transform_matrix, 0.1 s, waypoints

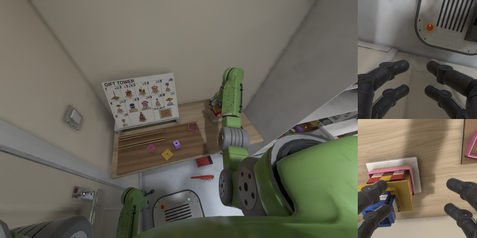R 566 -401 1036, 14 -4 -99, 11 99 -2, 74, tips 18 -45 147, 18 45 147, -18 44 146, -18 -45 146. L 195 190 690, 0 0 -100, -98 -20 0, 21, tips 18 18 146, 18 -18 147, -18 -18 147, -18 18 147. Base. Head -14 53. Camera 104 -19 1621, 58 -14 -80, -24 -97 0
right matrix: -0.984 0.108 0.141 0.566 0.104 0.994 -0.038 -0.401 -0.144 -0.022 -0.989 1.036; gripper: 0.074; thumb: 0.018 -0.045 0.147; index: 0.018 0.045 0.147; middle: -0.018 0.044 0.146; ring: -0.018 -0.045 0.146
left matrix: 0.197 -0.980 0.001 0.195 -0.980 -0.197 0.004 0.190 -0.004 -0.002 -1.000 0.690; gripper: 0.021; thumb: 0.018 0.018 0.146; index: 0.018 -0.018 0.147; middle: -0.018 -0.018 0.147; ring: -0.018 0.018 0.147
base: 0.000 0.000 0.000
head: -0.243 0.930

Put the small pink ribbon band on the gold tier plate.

right matrix: -0.985 0.117 0.128 0.560 0.114 0.993 -0.033 -0.343 -0.131 -0.018 -0.991 1.011; ring: -0.018 -0.044 0.147
left matrix: 0.197 -0.980 0.001 0.195 -0.980 -0.197 0.002 0.191 -0.002 -0.002 -1.000 0.690; thumb: 0.018 0.019 0.147
base: -0.001 0.000 0.000
head: -0.233 0.930
